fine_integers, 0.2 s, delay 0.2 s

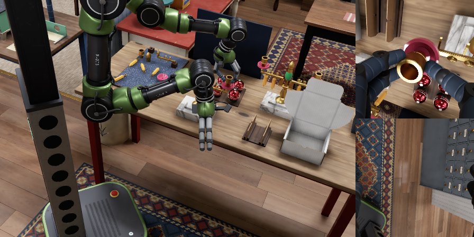R 343 -413 309, -17 -61 -77, -51 -62 60, 126, tips 0 -75 146, 12 74 147, -12 74 147. L 646 -43 246, 21 -20 -96, -67 68 -29, 23, tips 0 20 145, 12 -19 146, -12 -20 147. Base. Camera -175 -1187 1221, 34 67 -66, 91 -42 5
34330,-41293,30905,23461,-7265,256,12610,0,-7488,14558,1152,7368,14672,-1151,7368,14672,64625,-4321,24649,-11439,27733,-4102,2255,0,2011,14466,1152,-1949,14615,-1152,-1960,14653,0,0,0

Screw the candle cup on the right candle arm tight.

34345,-41291,30900,23454,-7265,265,12610,0,-7483,14560,1152,7360,14675,-1151,7360,14675,64835,-4302,24658,4842,31307,-4686,796,0,991,14156,1151,-1243,14392,-1152,-1069,14425,13,-4,-1
